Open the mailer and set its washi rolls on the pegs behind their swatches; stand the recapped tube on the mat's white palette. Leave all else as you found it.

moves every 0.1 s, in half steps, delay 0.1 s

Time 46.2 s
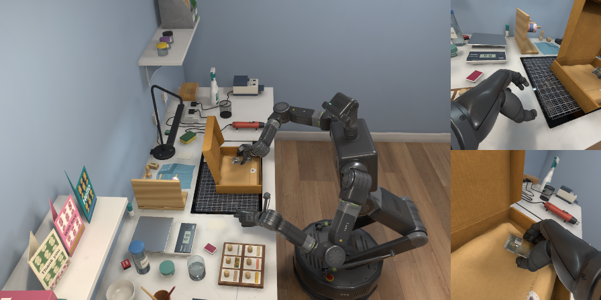C539 R500851657464593509478482596046t515516624i521577625m504578625r487578622l472581610e562801695 L504842546505571571600500492058t515490624i524416625m506417625r490460566l479461559e591849490

Ri500495500m500495500r500495500
Rt500504500i500495500m500495500r500495500l500496500
Rt500504500i500495500m500495500r500495500l500496500
Rt500499500i501500500m499500500r500494500l500496500
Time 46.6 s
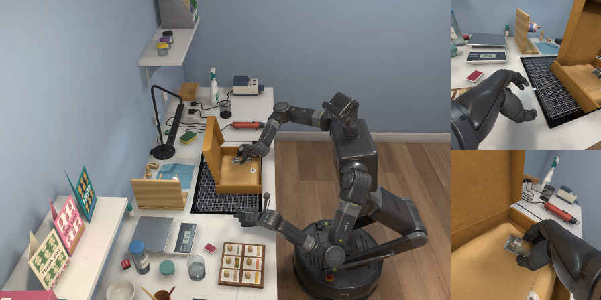C539 R500851657464593509478482596037t515519624i521572625m504572625r488572622l472576610e562801696 L504842546505571571600500492058t515490624i524416625m506417625r490460566l479461559e591849490

R502494501t500510498i500496499m500498499l500494500
R502468501t501520495i500492498m500496498r500497499
R502436501t501527493i499488497m500494498r500497499e497462501
R503408492498498499500m500494498r500496499e496428499
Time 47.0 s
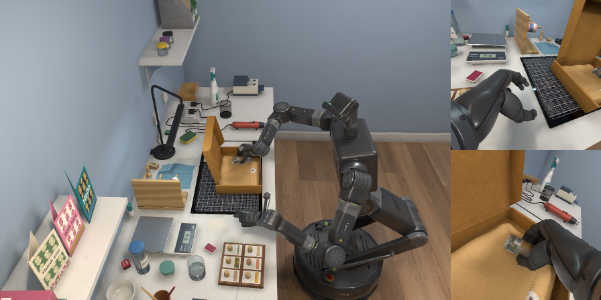C539 R500850657464593509478482596035t516521624i521570625m504571625r487569622l472570610e562801696 L504843546505571571600500492058t515490624i524416625m506417625r490460566l479461559e591849490

R505404480499492497500t501525493i499486497m500492498l500498500e496404492
R507430449497478495500r501496499e494406479
R507466422495466490500e491440472
R509490404494458487500t500525493e487470468
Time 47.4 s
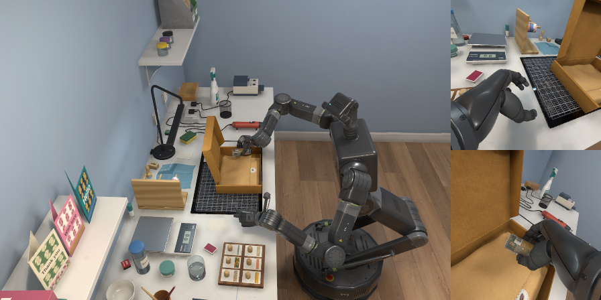C539 R501833653465593506472484594033t516522624i520570625m504570625r487569622l472568610e562785694 L504842546505571571600500492058t515490624i524416625m506417625r490460566l479461559e591849490

R509496399492454487500e486488468
R509496399491454489500
R508496401491454489500
R508498401493456489500
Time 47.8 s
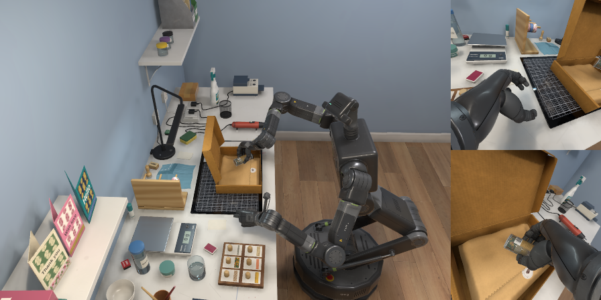C539 R502832633474596492444491582033t516522624i520570625m504570625r487569622l472568610e559781688 L504842546505571571600500492058t515490624i524416625m506417625r490460566l479461559e591849490

R509498399493456489500e484502465
R509498399493456489500e483510463
R508496401491456490500t499525493i500486496
R509498399491454489500
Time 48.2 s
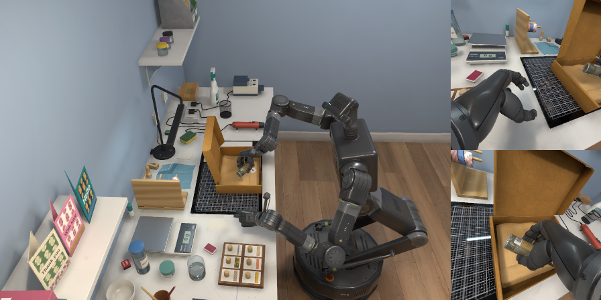C539 R504832612485597482422500562033t516522624i520570625m504570625r487569622l472568610e556781681 L504843546505571571600500492058t515490624i524416625m506417625r490460566l479461559e591849490

R509498399491454489500
R509498399493456489500
R508498401493456489500e487508445
R507504399492456491500e488510441
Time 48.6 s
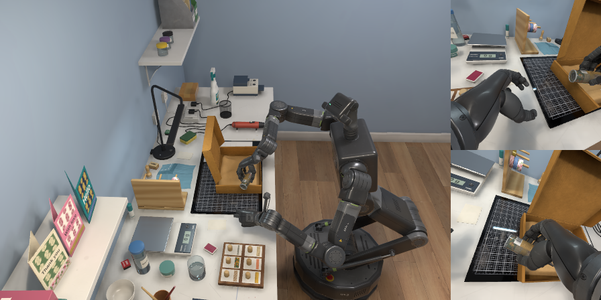C539 R506833592500597474407509535033t516521624i520570625m504570625r487569622l472568610e553785672 L504842546505571571600500492058t515490624i524416625m506417625r490460566l479461559e591849490

R506514407491460490500
R506548432494470494500
R503576467497484497500t498525493l501498499
R503592492498494499500
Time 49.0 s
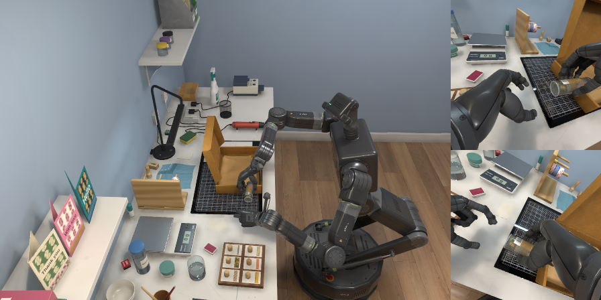C539 R507836574514595472402517509033t516521624i520570625m504570625r487569622l472568610e550789661 L504842546505571571600500492058t515490624i524416625m506417625r490460566l479461559e591849490

R502584501e501546498
R503564503e501532498
R502540501m501493498l500499500
R501518503
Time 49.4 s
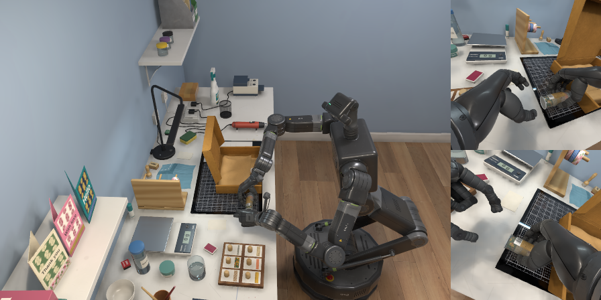C539 R507853572515595472402517506033t515521624i520570625m504570625r487568622l473567609e550798660 L504842547505571571600500492058t515490624i524416625m506417625r490460566l479461559e591849491

hold
hold
hold
R501498503500500500500
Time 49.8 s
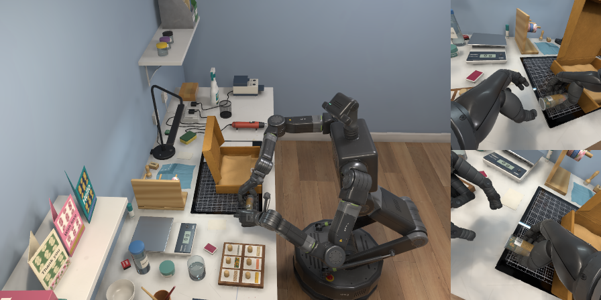C539 R507855572514595471402517506033t515521624i521569625m504570625r488569622l472567609e550799660 L504842546505571571600500492058t515490624i524416625m506417625r490460566l479461559e591849490

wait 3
R502498501
hold
hold
Rt500526492i500488497m500494498l499499500
Rt500519496i500491498m500496499r500497499
R503500503t500506499i500497499m500499499r500499500l500499500
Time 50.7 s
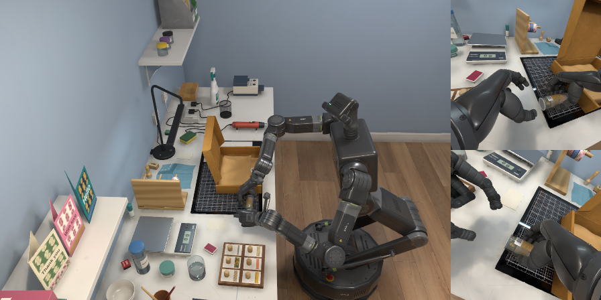C539 R507855572515595471402517506033t515521624i521569625m504570625r488569622l472567609e550799660 L504842546505571571600500492058t515490624i524416625m506417625r490460566l479461559e591849491

R503502503t500499500i500501500m500501500r500501500l501501500
Rt500499500i500501500m500501500r500502500l500502500
R502502501t500499500i500502500m500502500r500503500l500503500
Rt499498500i500502500m500503500r500503500l500503500
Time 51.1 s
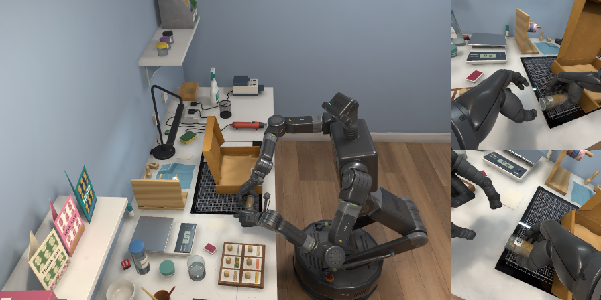C539 R507855572515595471402517506037t515518625i521571625m504571625r487570622l472569609e550799660 L504842546505571571600500492058t515490624i524416625m506417625r490460566l479461559e591849490

R501492504t500495499i500507500m500507500r500508500l500508500
R496466511t500492499i500510500m500510500r500511500l501512500
R493438521t500494500
R490422524500500500500t500497500l500506500
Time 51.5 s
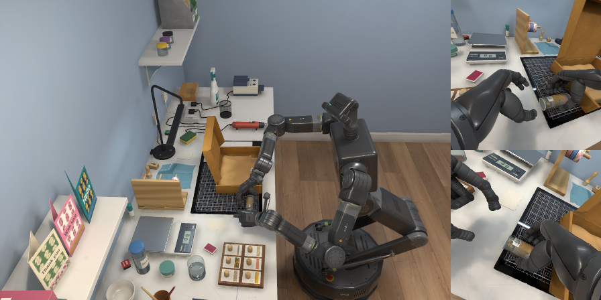C539 R507852573514595471402517506052t515512624i521579625m504580625r487580622l473579609e550798661 L504842546505571571600500492058t515490624i524416625m506417625r490460566l479461559e591849490

R492426523l499504500
R496454513t500501500
hold
hold
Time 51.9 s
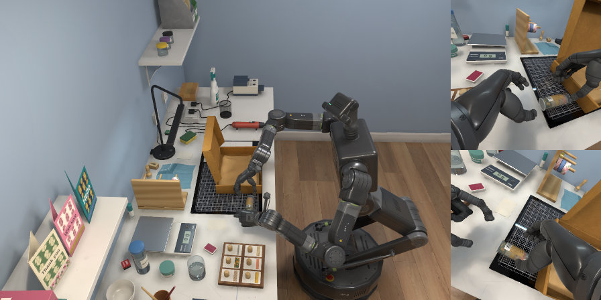C539 R505841577515595472402517506056t515511624i521582625m504582625r487583622l472585609e551792664 L504842546505571571600500492058t515490624i524416625m506417625r490460566l479461559e591849490

hold
R502496501
Rt500499501i500502501m500499500
Rt500494501i498508501m500487495r500493498l500498500
Rt500485501i496516501m501468477r501472486l503480498
Rt500480499i495517499m502465459r502462466l506459482
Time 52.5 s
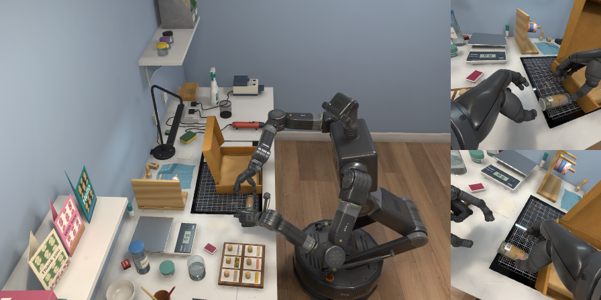C539 R505841577515595471402517506057t515509625i521585626m504578624r487581622l472584609e551792664 L504842546505571571600500492058t515490624i524416625m506417625r490460566l479461559e591849490

Rt500483498i496514497m502478458r503468455l506459461
Rm501493474r502486460l504478456
Rr501497478l501495470
Rm500500497r500500492l500500490
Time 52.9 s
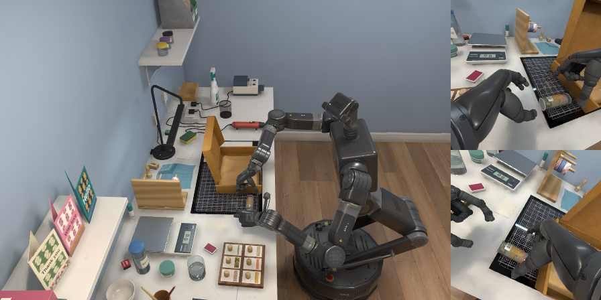C539 R505841577515595471402517506069t515489623i515601625m506544578r490540575l479538573e551792664 L504842546505571571600500492058t515490624i524416625m506417625r490460566l479461559e591849490

Rr500500498l500500498
Rm500500499l500500498
Rl500500498
hold
Rl500501499
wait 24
R509482528496502511500t500505501i500499500e507488536 L506508519
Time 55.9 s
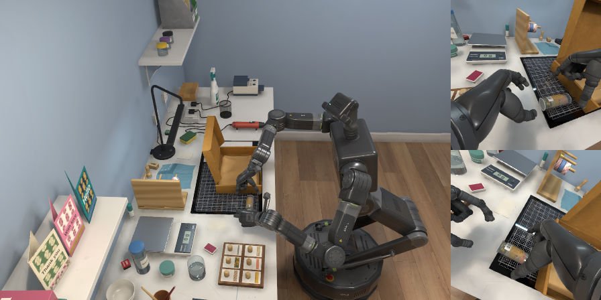C539 R505841577515595471402517506070t515488623i515602625m506544575r490540566l478539559e551792664 L504842546505571571600500492058t515490624i524416625m506417625r490460566l479461559e591849490

R516466554492504525500t500512502i500494501e515482575 L513518536
R522452579487506533500t500516501i500489500 L518526548
R524450584486504535500t500513500 L517526550
R524448584485504537500t500510499 L512526544
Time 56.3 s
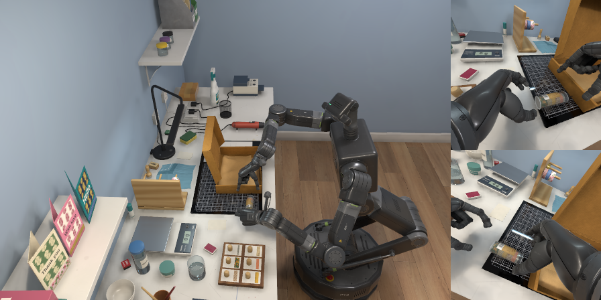C539 R507836585501594467400504508055t515499625i515594627m506544575r490540566l478539559e553790676 L506846552506571571600500492058t515490624i524416625m506417625r490460566l479461559e592852492

R523450582485504537500t500511500i500494499 L510528539
R522454573485506537500t500514500i500489500e548508590 L507524536
R520458560485506537500t500512500i500488500 L506522534
R515474524487504533500t500510500i500488500 L504522531
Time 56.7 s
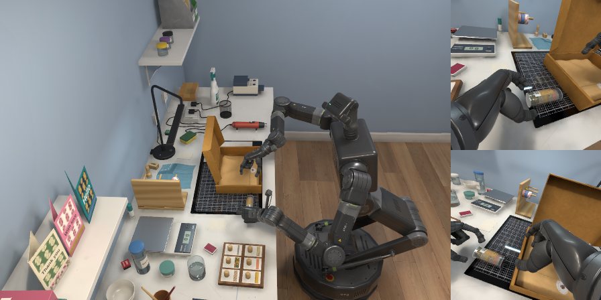C539 R510826601476588458403479512035t515513624i515584625m506544575r490540566l478539559e562791696 L508851560506571571600500492058t515490624i524416625m506417625r490460566l479461559e593855496

R508490494488504530500t500508500i500488500 L503522528
R502498482494502519500t500508500i500488500 L502514520
Rt500502500i500495500 L502504507
R501498498499500502500t501505499i501493499m500500499r500500499
